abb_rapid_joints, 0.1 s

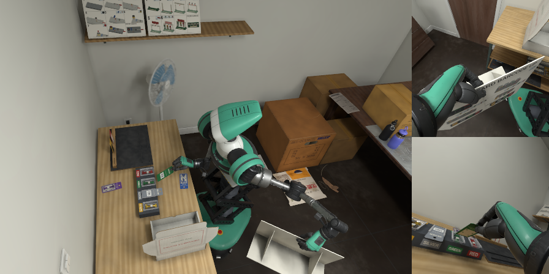R joints -16 21 -49 140 -95 -67 80, 375 -108 152, 85 -19 -50, 44 -27 86, 0, tips 14 41 125, 16 52 126, 6 44 69, -10 41 61, -21 40 56. L joints -60 33 111 82 102 -115 -14, -16 625 228, 4 -56 -83, -83 -47 28, 0, tips 15 -40 124, 20 -52 126, 5 -52 125, -12 -50 121, -27 -48 108. Torso joints 225. Base. Camera 771 893 1553, -37 -60 -71, -88 46 7
T_ROB_R: MoveAbsJ [-15.6,20.6,-48.7,140.2,-95.0,-67.2,80.0], vmax, fine, tool0;
T_ROB_R: g_MoveTo 0.0;
T_ROB_R: Set_thumb [14.4,41.3,125.2];
T_ROB_R: Set_index [16.5,52.2,125.7];
T_ROB_R: Set_middle [6.5,43.9,68.5];
T_ROB_R: Set_ring [-10.3,40.7,61.3];
T_ROB_R: Set_little [-21.5,39.6,55.7];
T_ROB_L: MoveAbsJ [-59.8,32.6,111.5,82.3,101.7,-114.6,-14.5], vmax, fine, tool0;
T_ROB_L: g_MoveTo 0.0;
T_ROB_L: Set_thumb [14.9,-39.7,124.2];
T_ROB_L: Set_index [20.2,-52.3,125.6];
T_ROB_L: Set_middle [4.5,-52.3,125.1];
T_ROB_L: Set_ring [-12.2,-50.2,121.5];
T_ROB_L: Set_little [-27.0,-47.7,108.4];
Set_torso [225.4];
Set_base [0.0,0.0,0.0];

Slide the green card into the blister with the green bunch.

T_ROB_R: MoveAbsJ [-15.6,20.7,-48.7,140.2,-95.0,-67.2,80.2], vmax, fine, tool0;
T_ROB_R: g_MoveTo 0.4;
T_ROB_R: Set_thumb [15.8,49.6,123.0];
T_ROB_R: Set_index [17.4,48.7,123.9];
T_ROB_R: Set_middle [6.4,43.9,69.1];
T_ROB_R: Set_ring [-10.5,40.9,61.1];
T_ROB_R: Set_little [-20.9,39.5,56.4];
T_ROB_L: MoveAbsJ [-59.9,32.7,111.6,82.3,101.8,-114.6,-14.4], vmax, fine, tool0;
T_ROB_L: Set_thumb [19.3,-66.9,111.4];
T_ROB_L: Set_index [19.4,-32.4,115.5];
T_ROB_L: Set_middle [4.6,-49.8,124.0];
T_ROB_L: Set_ring [-11.8,-47.8,120.5];
T_ROB_L: Set_little [-27.0,-47.6,108.7];
